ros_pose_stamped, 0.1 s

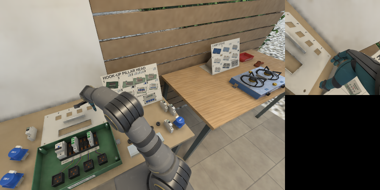R 590 188 153, -2 0 -100, 100 -2 -2, 59, tips 12 4 105, 18 75 105, 4 75 105. Base. Camera 16 122 731, 64 -30 -70, -43 -90 0
pose: {position: {x: 0.5898, y: 0.1876, z: 0.1531}, orientation: {x: -0.714, y: -0.700, z: 0.007, w: 0.004}}
gripper: {position: 0.0588}
thumb: {thumb_x: 0.0125, thumb_y: 0.0036, thumb_z: 0.1046}
index: {index_x: 0.0180, index_y: 0.0751, index_z: 0.1055}
middle: {middle_x: 0.0038, middle_y: 0.0749, middle_z: 0.1052}
base: {forward: 0.0000, left: 0.0000, turn_left: 0.000}

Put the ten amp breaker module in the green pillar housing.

pose: {position: {x: 0.5896, y: 0.1876, z: 0.1533}, orientation: {x: -0.714, y: -0.700, z: 0.007, w: 0.004}}
gripper: {position: 0.0587}
thumb: {thumb_x: 0.0125, thumb_y: 0.0039, thumb_z: 0.1046}
index: {index_x: 0.0180, index_y: 0.0753, index_z: 0.1055}
middle: {middle_x: 0.0038, middle_y: 0.0753, middle_z: 0.1052}
base: {forward: 0.0088, left: -0.0104, turn_left: 0.000}
